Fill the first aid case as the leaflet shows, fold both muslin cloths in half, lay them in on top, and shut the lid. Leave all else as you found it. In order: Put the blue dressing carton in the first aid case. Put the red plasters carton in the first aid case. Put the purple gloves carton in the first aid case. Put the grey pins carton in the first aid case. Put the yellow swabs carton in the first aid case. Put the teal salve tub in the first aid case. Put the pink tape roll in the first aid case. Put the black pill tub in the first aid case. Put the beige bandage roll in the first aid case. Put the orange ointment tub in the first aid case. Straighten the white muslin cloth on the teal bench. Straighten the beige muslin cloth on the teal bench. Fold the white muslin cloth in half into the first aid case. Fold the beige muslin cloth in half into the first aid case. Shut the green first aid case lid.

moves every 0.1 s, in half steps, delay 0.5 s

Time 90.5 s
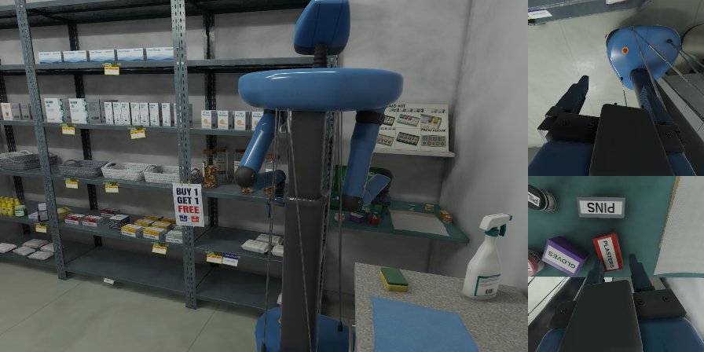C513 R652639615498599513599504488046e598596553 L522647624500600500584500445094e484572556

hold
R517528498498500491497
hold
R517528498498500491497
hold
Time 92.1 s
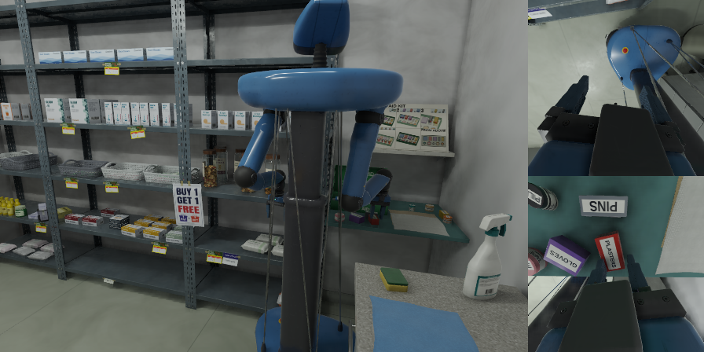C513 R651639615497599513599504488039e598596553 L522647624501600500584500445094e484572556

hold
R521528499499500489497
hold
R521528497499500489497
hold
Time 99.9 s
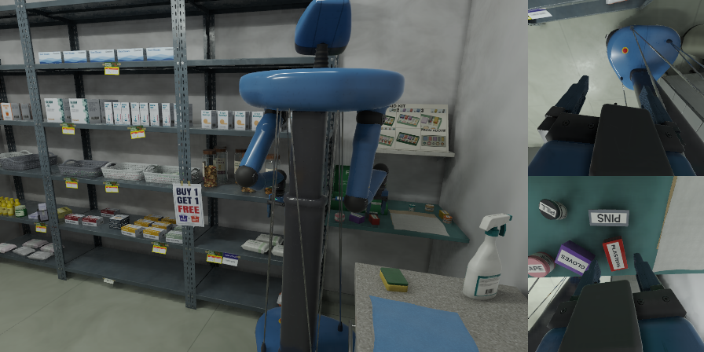C513 R651634619502600509599499488062e602597554 L523646624500600500584500445094e484572556

R497514503
R499512502
R500518500
R498524499
R500522500
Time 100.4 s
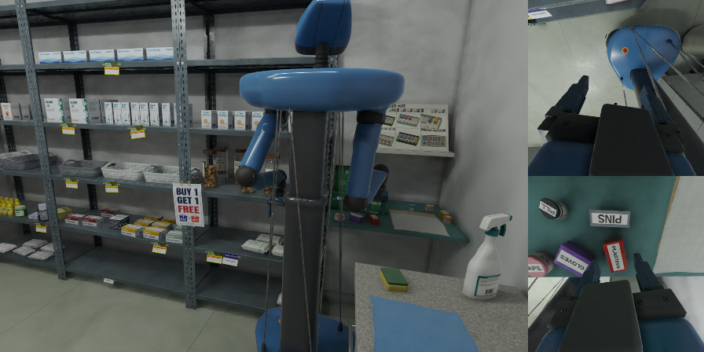C513 R651635620501600510600500491062e602597553 L523646624500600500584500445094e484572556

R500518500
R500514500
R500510500500498500500
hold
hold
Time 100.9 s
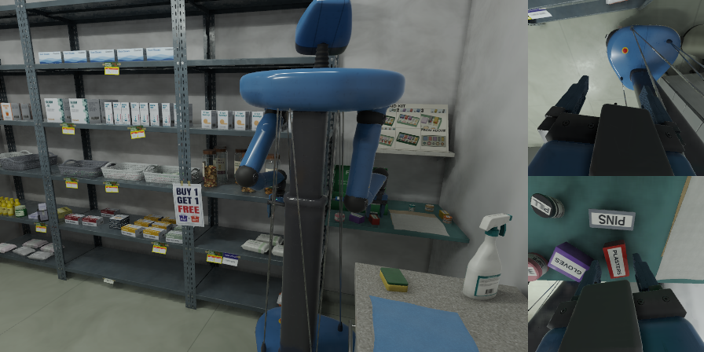C513 R650639620501600510600500493059e602597552 L523646624500600500584500445094e484572556

R500500500502500501497
hold
hold
hold
R500500500498500499497
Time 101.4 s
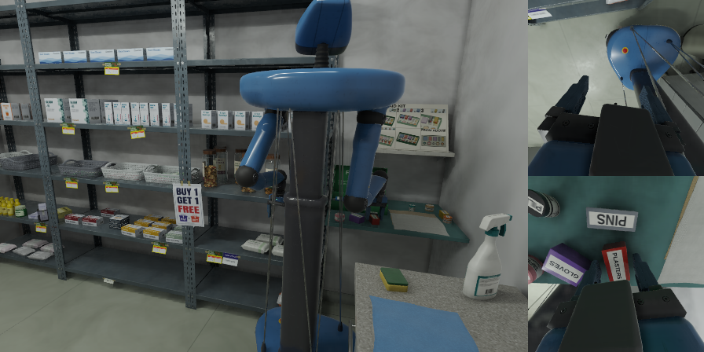C513 R650643620501600510600500494059e601597552 L523646624500600500584500445094e484572556

hold
R499500502500500500497
hold
R500500500500500500497
hold
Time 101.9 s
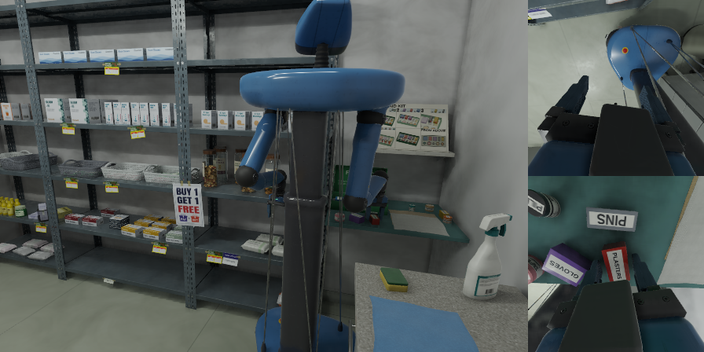C513 R650643620500599510600500494053e601597552 L523646624500600500584500445094e484572556

R502500501500500500497
hold
R500500500500500500497
hold
R500500500500500500497
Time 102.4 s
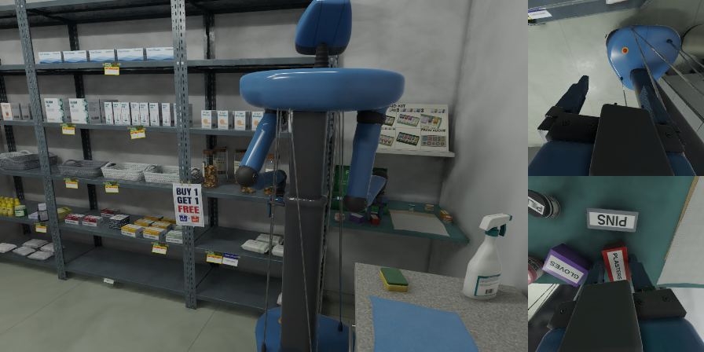C513 R650643620501600510600500494047e601597552 L523646624500600500584500445094e484572556

hold
R500500500500500500497
hold
R500500500500500500497
hold
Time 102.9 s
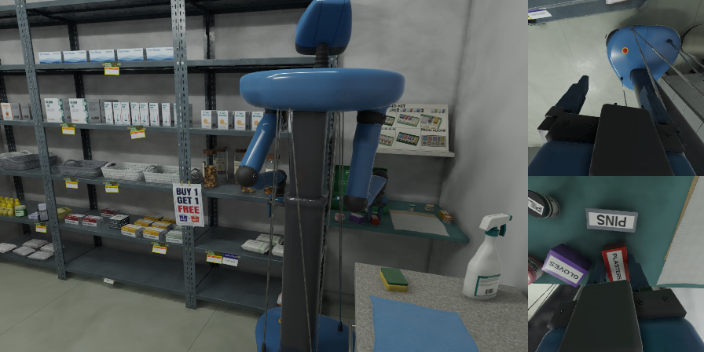C513 R650643620501600510600500494041e601597552 L523646624500600500584500445094e484572556

R500500500500500500497
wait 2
R500486500
R499472502502500501500
R500458506504500499500
R498448514504502499500
R493448533506504500500
R487454555511506499500
R484462568513508499500
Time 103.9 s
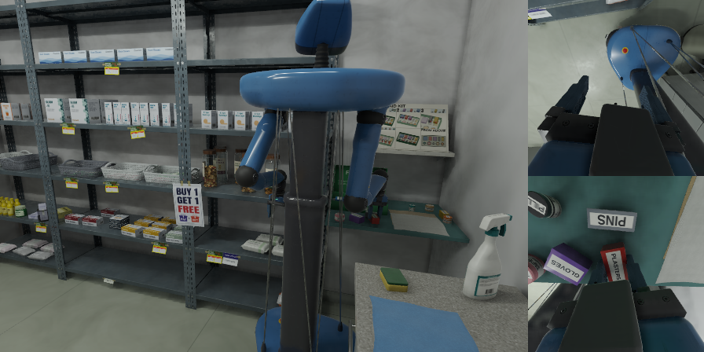C513 R651641620501599510600500494037e601597552 L523646624500600500584500445094e484572556

R479466577513508499500
R481472580513508499500
R482480580511510499500
R484490583506510500500
R486496583502508501500
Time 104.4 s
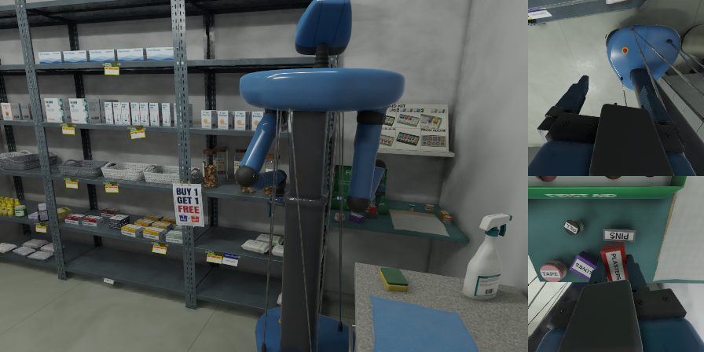C513 R649628629502598517600499490037e606598556 L523646624500600500584500445094e484572556

R488500584502508501500
R488500584502508501500
R488502582499506502500
R491506580498506501500
R493514579496506501500
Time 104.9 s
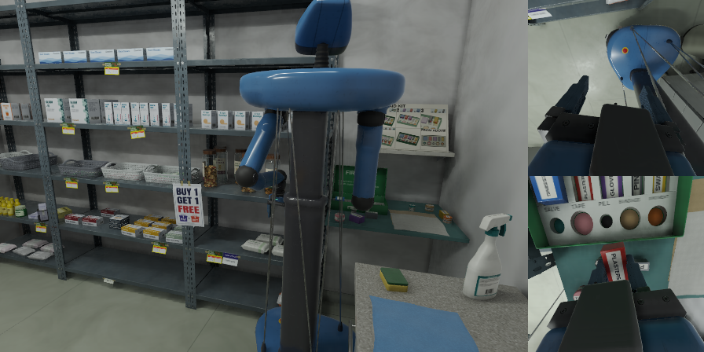C513 R644622652505597525598499481037e614600567 L523646624500600500584500445094e484572556

R496520578493504502500
R498522568493502502500
R499522558495502503500
R499516543496500501500
R500510529496500501500
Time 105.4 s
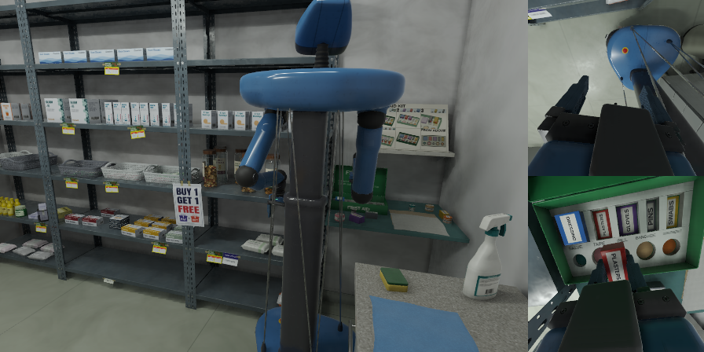C513 R641623672506597523597500475037e620598587 L523646624500600500584500445094e484572556

R500510515495500503500
R501512504493500502500
R502516501493500502500
R499516502493500502500
R499516502
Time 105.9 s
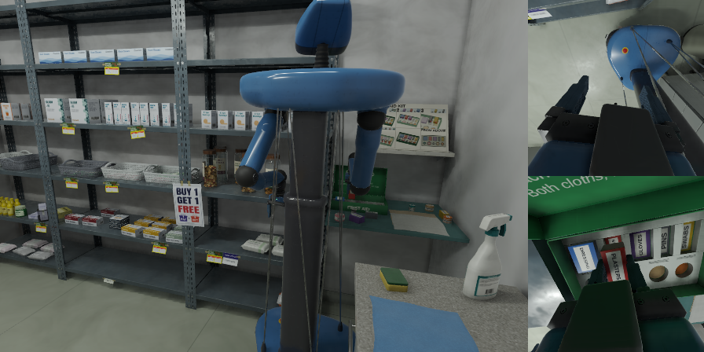C513 R640629691505598517596500473037e622593604 L523646624500600500584500445094e484572556

R500516500
hold
hold
hold
R500502500
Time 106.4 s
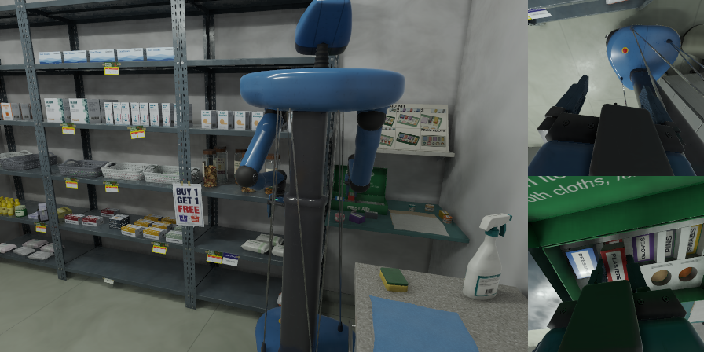C513 R640633692503599511596500473037e623591609 L523646624500600500584500445094e484572556

R498508499
R498510499
R500508500
R500508500
R500510500
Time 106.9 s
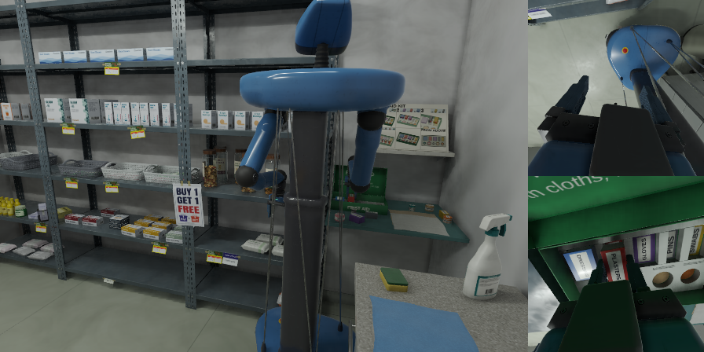C513 R640635692503599510596500473037e623591609 L523646624500600500584500445094e484572556

R500510500
R500510500
R501510498
R501510498
R500510500
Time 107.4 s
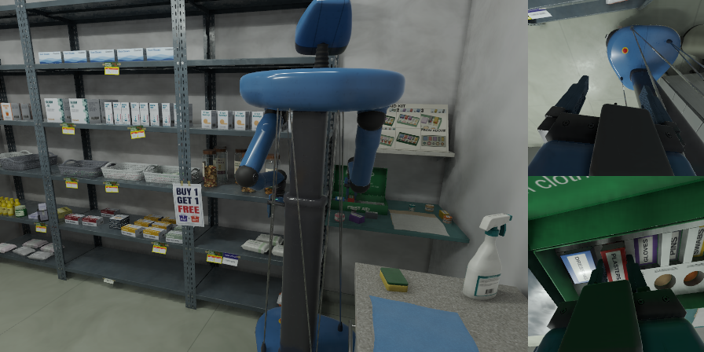C513 R640638692503599510596500473037e623591608 L523646624500600500584500445094e484572556

hold
R500502500
hold
hold
R500500500500500500506
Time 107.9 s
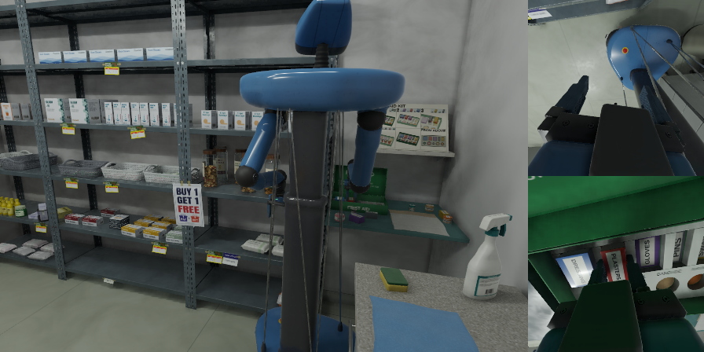C513 R640641692503599510596500473037e623592608 L523646624500600500584500445094e484572556

R500502500
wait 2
R500498500
R500494500
R500488500
R500482500
R500476500
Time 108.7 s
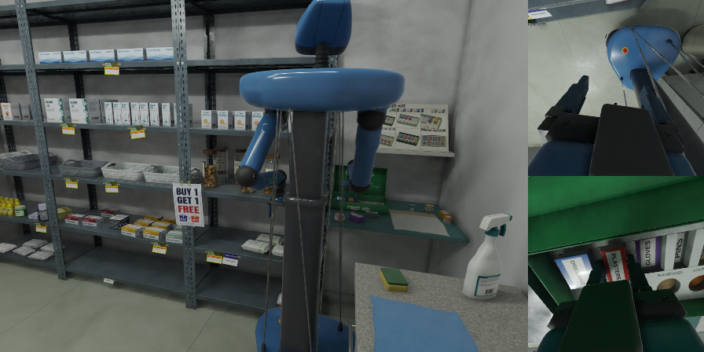C513 R640642692503599510596500473043e623592608 L523646624500600500584500445094e484572556

R500474500
R500482500
hold
hold
hold
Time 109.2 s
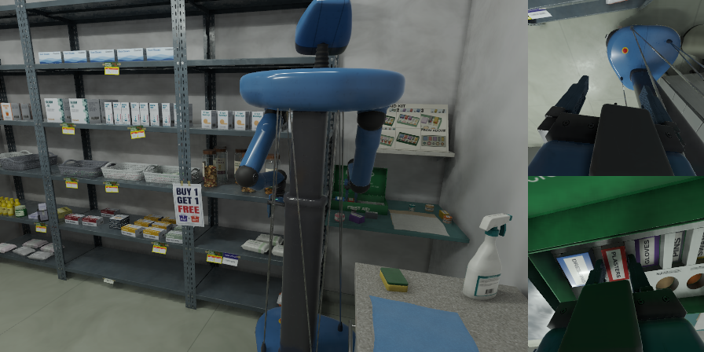C513 R640640692503599510596500473043e623592608 L523646624500600500584500445094e484572556

R496494491502498499507
R496486478504494499522
R493478465509490498500
R492476454511486497527
R488478443509482498500
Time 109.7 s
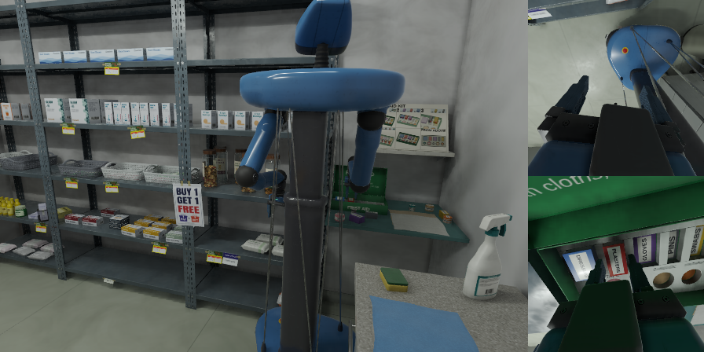C513 R640636692503599510596500473043e623591608 L523646624500600500584500445094e484572556

R490480439506478500500
R491486440504474499500
R492494438502472501500
R490496437500472500500
R492494438500472500500
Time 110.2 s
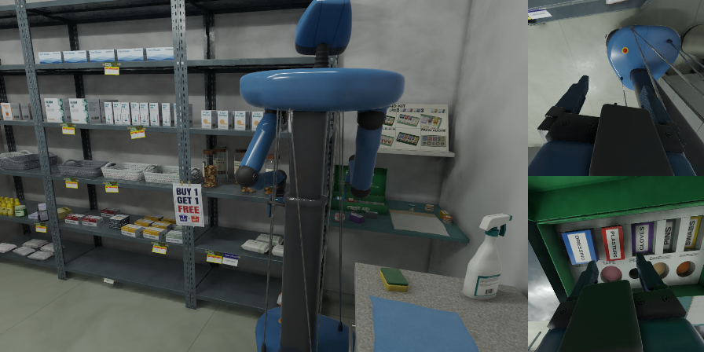C513 R638631683504598518598500481070e621595599 L523646624500600500584500445094e484572556

R492494438500472500500
R490496437500472500500
R491502435500472500500
R490508431498472501500
R488514428496472499500
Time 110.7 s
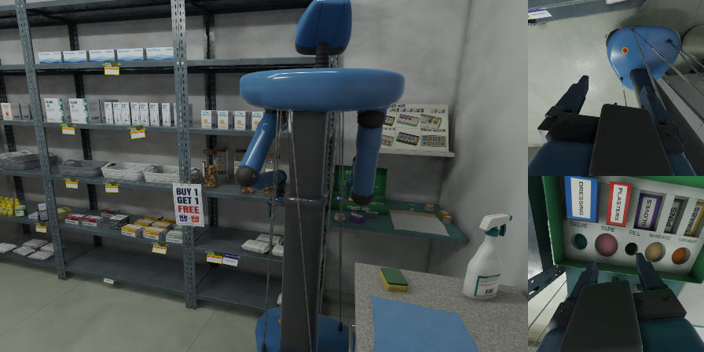C513 R636628666499598521600500507070e619599582 L523646624500600500584500445094e484572556

R488516428496472499500
R488516428496472499500
R488516428496472499500
R489514435496474499500
R492512446496478499500
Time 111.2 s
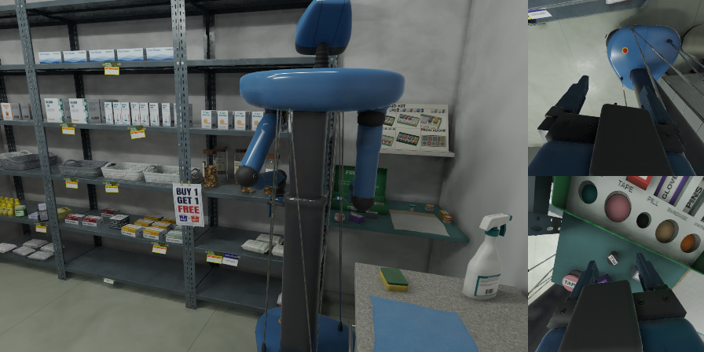C513 R633628648493598520594500533070e614600567 L523646624500600500584500445094e484572556

R494510459498484499500
R495506472498490499500
R498504485
R499502496
hold
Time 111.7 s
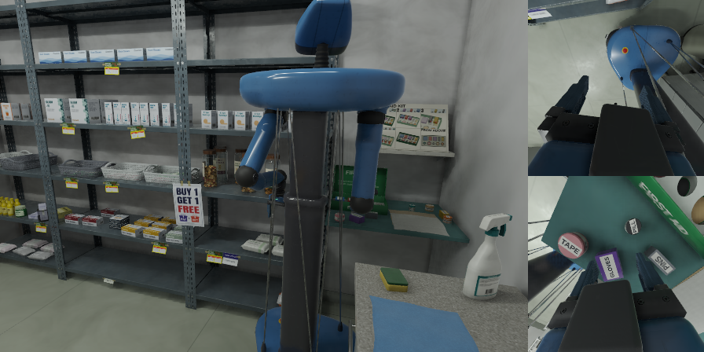C513 R630633629490598515582500557070e608597550 L523646624500600500584500445094e484572556

hold
R498506501
R498514501502500499500
R498512499
R498508499
R500516500
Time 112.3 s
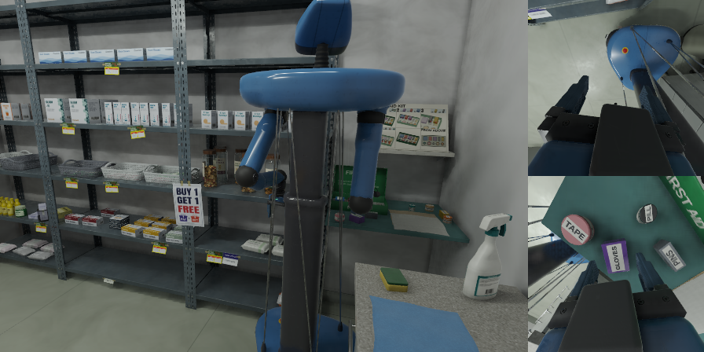C513 R629634624489599513579501562070e605595545 L523646624500600500584500445094e484572556

R500524500
R500522500
R500518500
R500514500
R500508500
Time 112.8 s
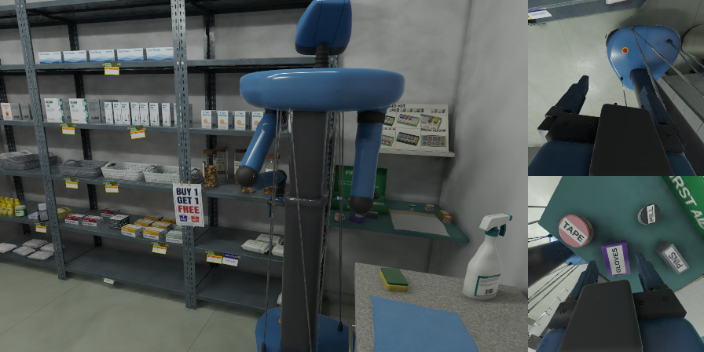C513 R628637624490598514579500562070e604595543 L523646624500600500584500445094e484572556

R500504500
hold
hold
R500500500500500500497
hold
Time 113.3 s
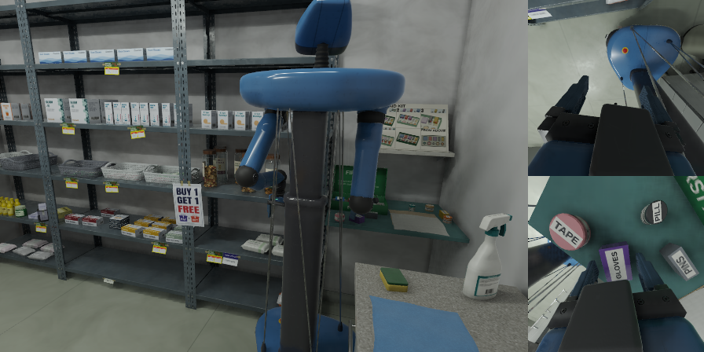C513 R628642624490598514579500562070e604595543 L523646624500600500584500445094e484572556

hold
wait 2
R500498500500500500497
hold
R500500500500500500497
hold
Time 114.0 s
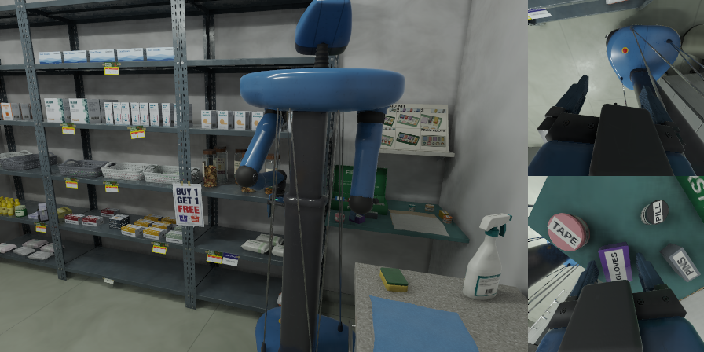C513 R628643624490598514579500562070e604595542 L523646624500600500584500445094e484572556

R500500500500500500497
hold
R500500500500500500497
hold
R500500500500500500497
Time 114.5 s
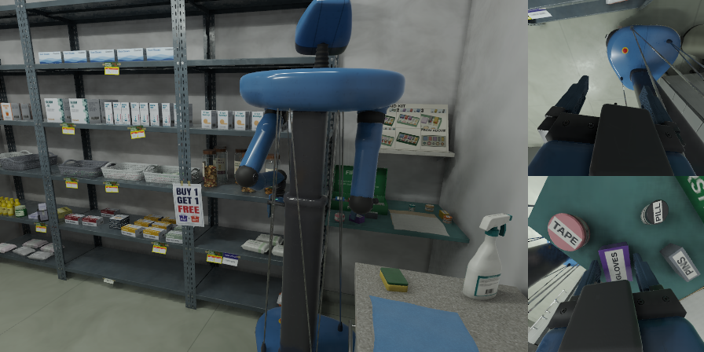C513 R628643624490598514579500562061e604595542 L523646624500600500584500445094e484572556

hold
R500500500500500500497
hold
R500498500500500500497
hold
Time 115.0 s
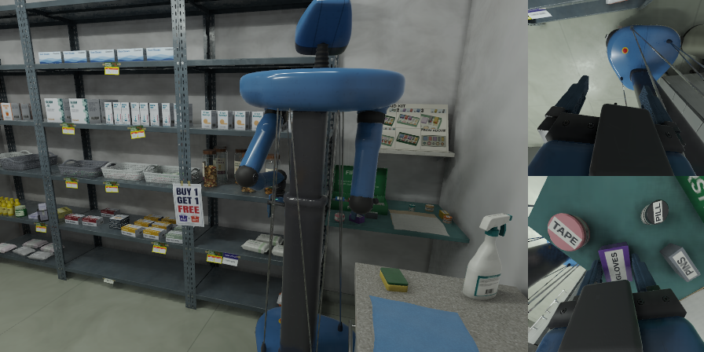C513 R628643624490598514579500562052e604595542 L523646624500600500584500445094e484572556

R500500500500500500497
R500500500
R500500500500500500497
hold
R500500500500500500497
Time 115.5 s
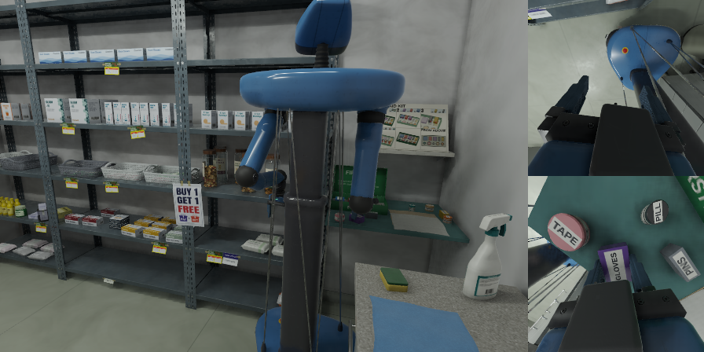C513 R628643624490598514579500562047e604595542 L523646624500600500584500445094e484572556

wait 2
R500486500500502500500
R501472502500504500500
R503458505500508500500
R504450507500512500500
R507454519502516501500
R511464528504520501500
R515472535505524503500
R517480538505526503500
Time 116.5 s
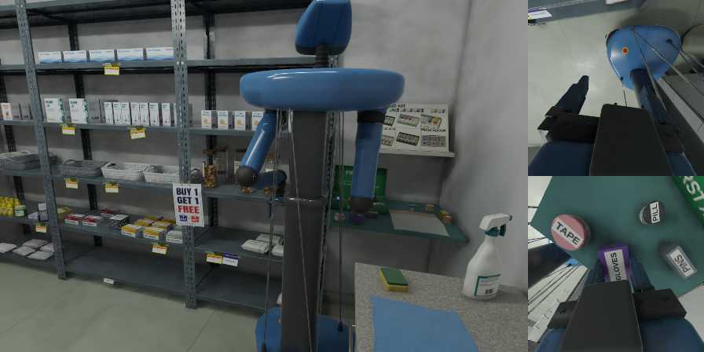C513 R629641624490598514579500561046e604595543 L523646624500600500584500445094e484572556

R518484540506528502500
R518482540508528502500
R517482538508526502500
R516482540508526502500
R520484543506526502500
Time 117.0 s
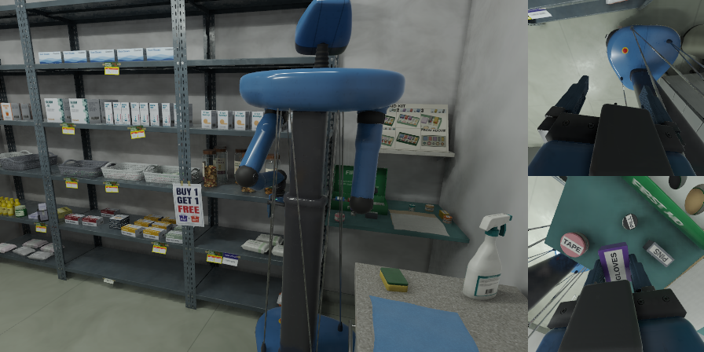C513 R631629630491598518589499546046e607597549 L523646624500600500584500445094e484572556

R522488547506528502500
R526494559504528501500
R529498568502528501500
R530500572500528500500
R532502575500528500500
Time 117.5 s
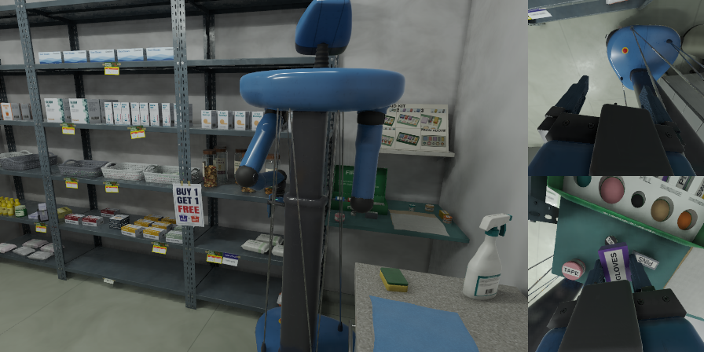C513 R636624641495596526598499522046e610599557 L523646624500600500584500445094e484572556

R532502575500526500500
R530506572500522500500
R528514572498516499500
R527520569496512499500
R523522562496508501500
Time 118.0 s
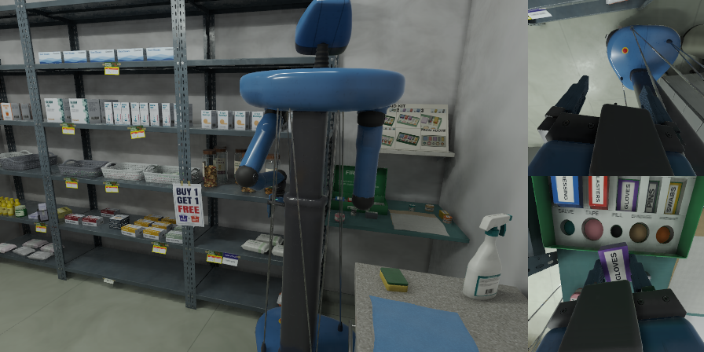C513 R643623657502596529600500495046e616600572 L523646624500600500584500445094e484572556

R519520553496506501500
R516516540
R512512526498502499500
R505510512496502501500
R501512504493500502500
